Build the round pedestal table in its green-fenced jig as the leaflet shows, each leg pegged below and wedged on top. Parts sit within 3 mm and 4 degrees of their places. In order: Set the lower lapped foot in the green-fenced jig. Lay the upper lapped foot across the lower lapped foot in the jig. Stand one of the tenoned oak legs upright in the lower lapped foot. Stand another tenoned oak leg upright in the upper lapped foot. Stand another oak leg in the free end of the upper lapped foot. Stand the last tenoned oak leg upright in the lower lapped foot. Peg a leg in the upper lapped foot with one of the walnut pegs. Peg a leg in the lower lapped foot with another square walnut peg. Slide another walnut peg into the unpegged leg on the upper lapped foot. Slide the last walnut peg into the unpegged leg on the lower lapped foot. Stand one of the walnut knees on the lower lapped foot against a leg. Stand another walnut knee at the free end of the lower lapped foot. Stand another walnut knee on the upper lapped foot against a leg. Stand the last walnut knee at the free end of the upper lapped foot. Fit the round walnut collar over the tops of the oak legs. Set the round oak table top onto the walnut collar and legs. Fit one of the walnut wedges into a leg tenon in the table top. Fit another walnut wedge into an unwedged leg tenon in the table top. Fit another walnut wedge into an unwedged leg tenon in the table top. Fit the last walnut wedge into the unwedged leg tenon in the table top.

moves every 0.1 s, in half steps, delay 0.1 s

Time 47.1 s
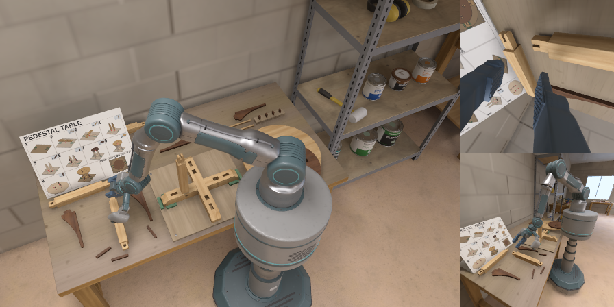C552 R382857468439577521501528404045e461719447

R391526520501458473500
R401524524504462473500
R414520522507468476500
R431516519508474480500
R458508515507484487500
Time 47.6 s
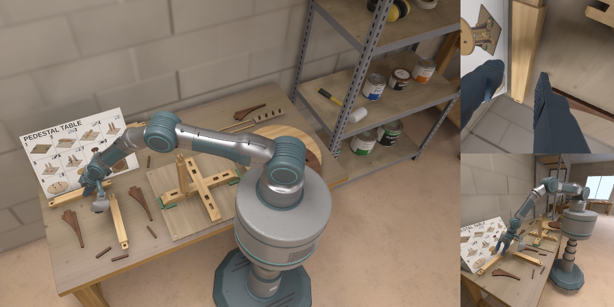C552 R355864473455589505539525412045e457742455

R483500509503494494500
hold
R504496501501500501500
hold
hold
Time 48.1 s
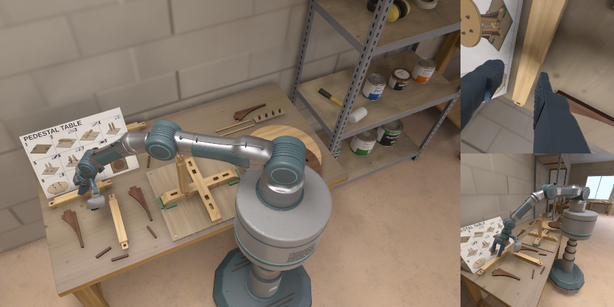C552 R351865475459591505545525414045e456753456

hold
R504498499
hold
R506496500
hold
hold
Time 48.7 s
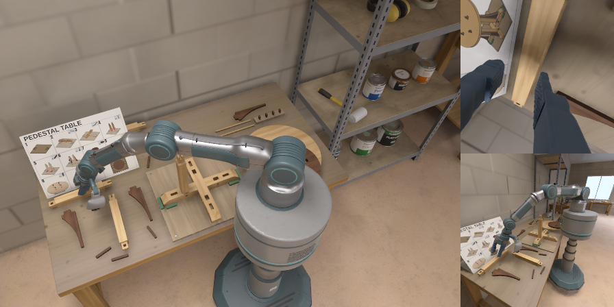C552 R351865475459591505545525414045e456753456

hold
R503516500
R503534500503502500500
R504544501
R501536501
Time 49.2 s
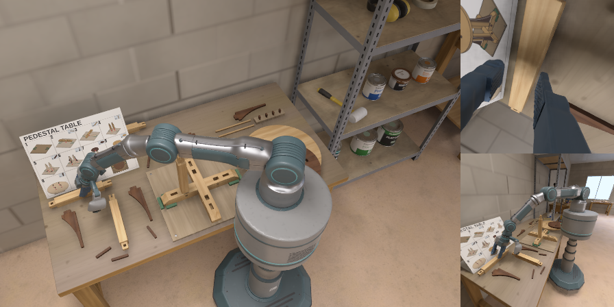C552 R351870475459591507544526414045e456757456

R503528503
R503520503
hold
R503500500
hold
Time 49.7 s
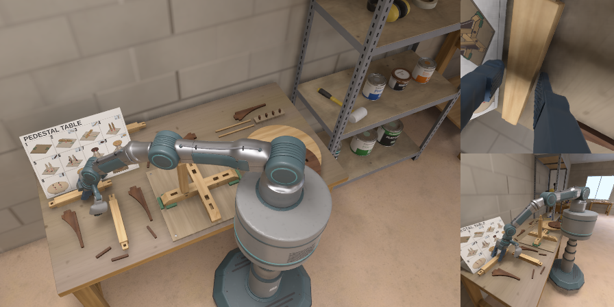C552 R351877476459591507544526414045e457766456

hold
hold
R504496499500500500460
R504496499500500500460
R504496499500500500460
R504496499500500500460
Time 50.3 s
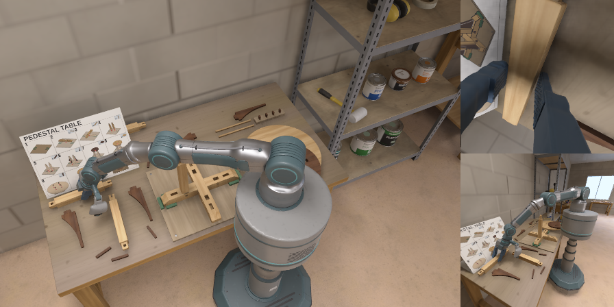C552 R351877475459591507544526414034e457766456

hold
hold
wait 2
R503474500
R507450498
R530424493501502493500
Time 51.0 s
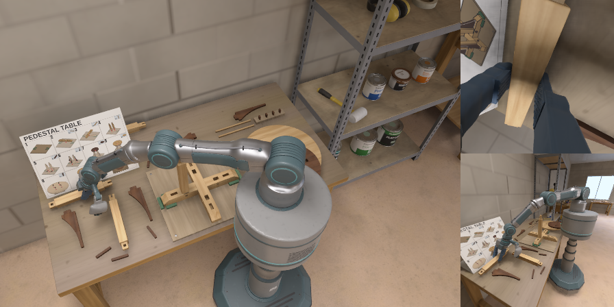C552 R351874476459591507544526414033e457765456

R562418485503504480500
R590424479505504472500
R610438476505504466500
R620448474508506463500
R623450474509506462500
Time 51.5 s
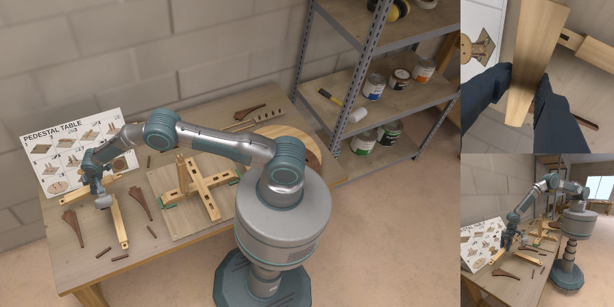C552 R370858471478597511546520414033e457736453

R624452473509506462500
R624452473511508463500
R624454473512508462500
R624454473512506462500
R626456474512506462500
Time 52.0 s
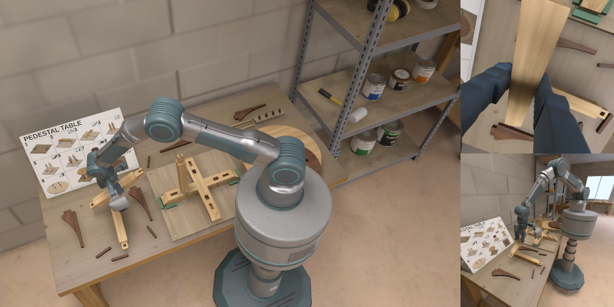C552 R401846464510597520546513412033e462717446

R627458476514508460500
R628464474515508459500
R627466476515508459500
R630468478515506459500
R630470484515506459500
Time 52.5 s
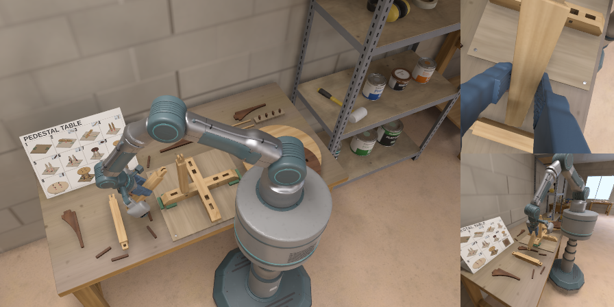C552 R433837458543585529544508411033e465708439

R631472494516506457500
R632472503515506456500
R629472517515506456500
R626474528515504456500
R622476538514504457500
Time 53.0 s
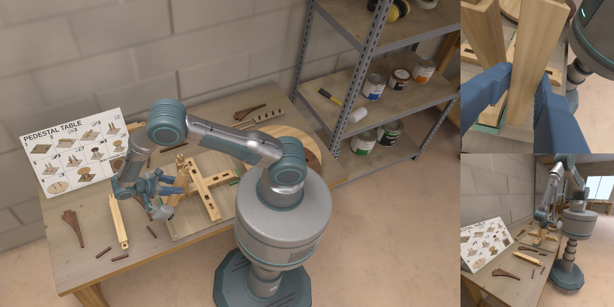C552 R466831459571560536543504410033e466708435

R615478540514504460500
R597482536512504467500
R571486527510502476500
R538492515505500486500
R516496504
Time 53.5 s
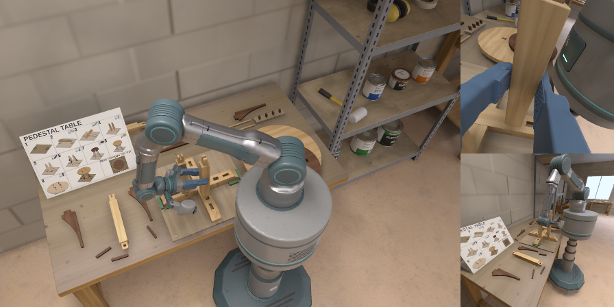C552 R489827467586534539541500409033e463714440

hold
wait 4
R500498500
hold
hold
hold
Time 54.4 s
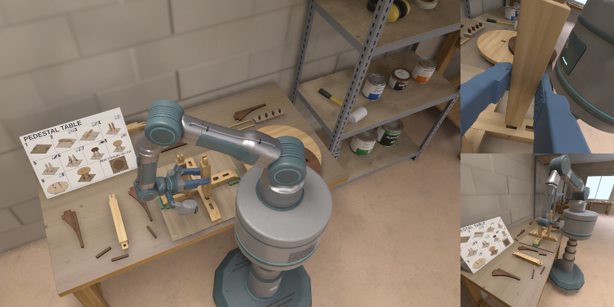C552 R490827468586533539541500409033e462715441

R503508500
R501518501500498500500
R501520501
R503516500501498501500
R504520499
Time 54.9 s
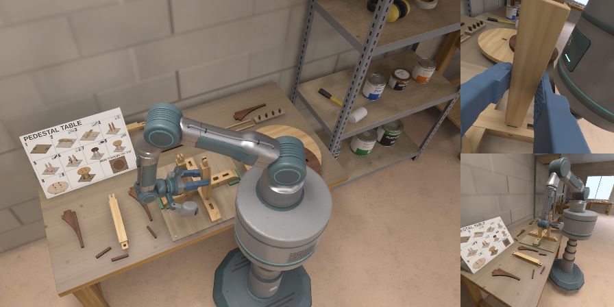C552 R490831468586533540542500409033e461718441

R503526500
R501528499
R501526499
R503516500
R503504500
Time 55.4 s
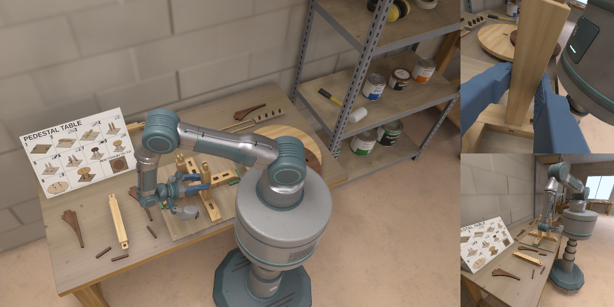C552 R490838468586533540542501409033e459724440

hold
hold
R503500500500500500515
hold
hold
hold
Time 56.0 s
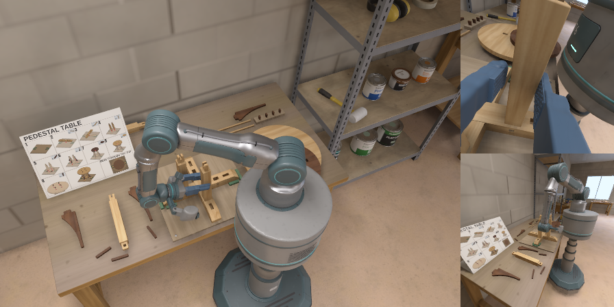C552 R490838468586533540542501409048e459725441

R491492492
R471482478
R450478465497498503500
R434480458492494503500
R422492460479486507500
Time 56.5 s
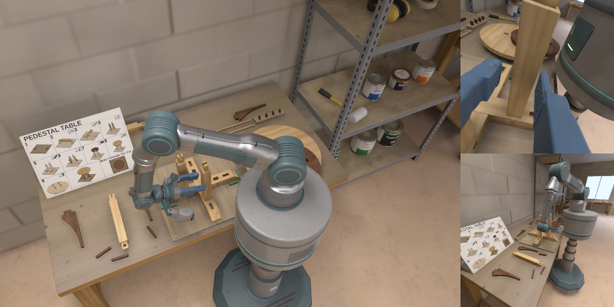C552 R484836464585534540543500410048e459724437

R415510462462478513500
R415526467452470518500
R418532478448466519500
R416536486447466521500
R416536491447466521500
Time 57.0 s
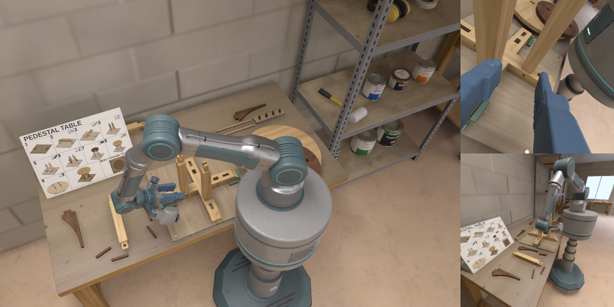C552 R462839456571556542562478424048e461719431

R416536491447466521500
R415536493447466521500
R415536493447464521500
R415536493448464522500
R415534493449464523500
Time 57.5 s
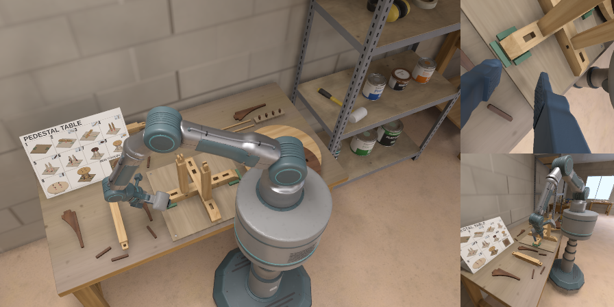C552 R439849454548583527585463462048e462716436

R415534493449464523500
R414534491449464523500
R414534491449464523500
R415534493449462526500
R416532491449462526500
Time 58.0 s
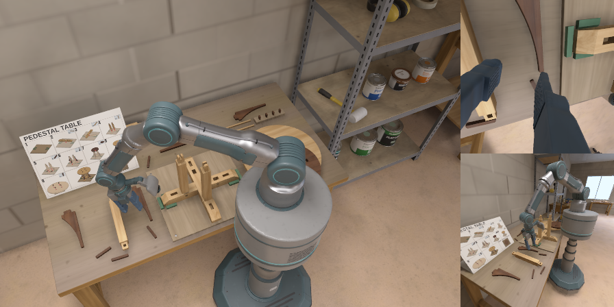C552 R416859452527596498596474508048e460723447

R428528491455468523500
R443522492465476519500
R466512495478484514500
hold
R500498497
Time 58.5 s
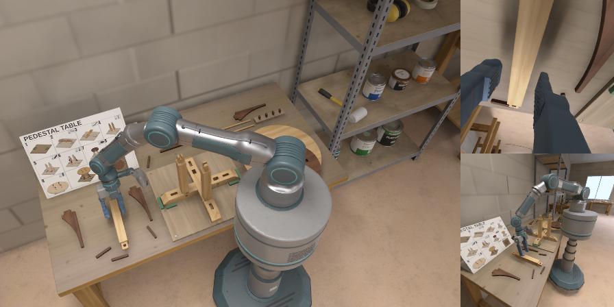C552 R399865451514595470592498538048e457737456

hold
hold
R503518497
R501538499497502500500
R500548497
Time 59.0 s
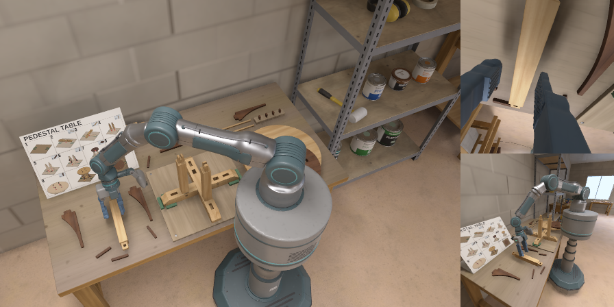C552 R398867450513594469592500538048e457739456

R500542500
R500532497
R500522497
hold
R501500499
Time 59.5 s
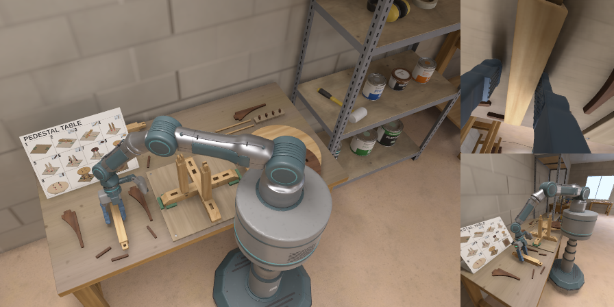C552 R398877450513594468593500538048e456749457

hold
R503498500501500501460
R503498500501500501460
R503496500500500500460
R503496500500500500460
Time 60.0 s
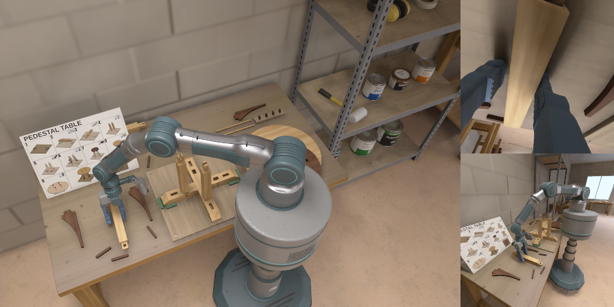C552 R398878450512594469593500538035e456749457

R503496500500500500490
R503496497500500500490
R501496499500500500490
hold
R503496500
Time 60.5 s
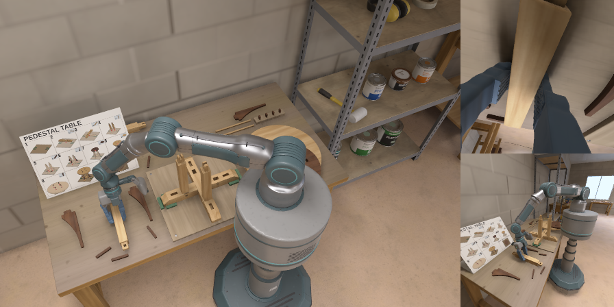C552 R398878450513594469593500538033e456750457

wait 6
R501494499
hold
hold
hold
R503474500
R506448503
R520422517511508494500
R540414533524520487500
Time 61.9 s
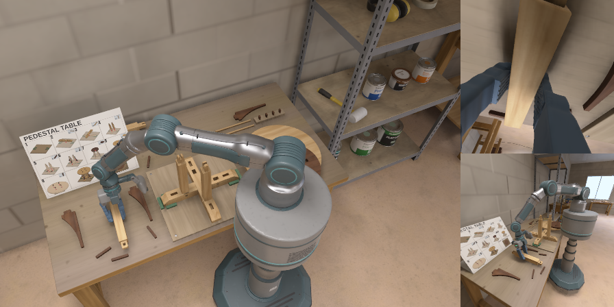C552 R398873450512594469593500538033e457745457

R557416550537530483500
R570426560542534480500
R577434564545538477500
R577438567548538477500
R579440568548538477500
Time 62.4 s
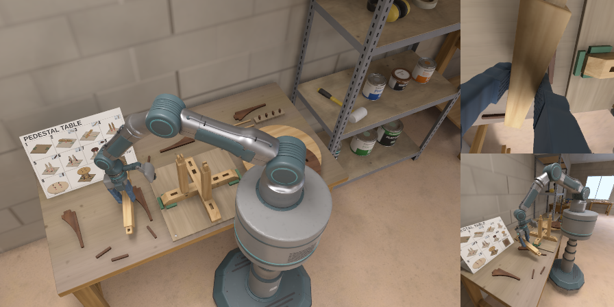C552 R412854463521597493597479509033e462721455

R579440565549538478500
R580440564549538478500
R580440564551536477500
R581442563551536477500
R580444561551536480500
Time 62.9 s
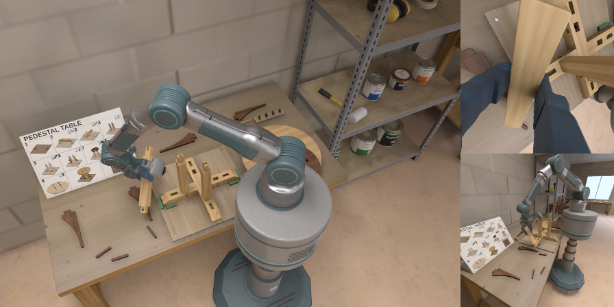C552 R432840479542588522588467465033e466710453

R583448558551536480500
R583454555551536480500
R588466550551534477500
R593478545551532477500
R597488538549532475500
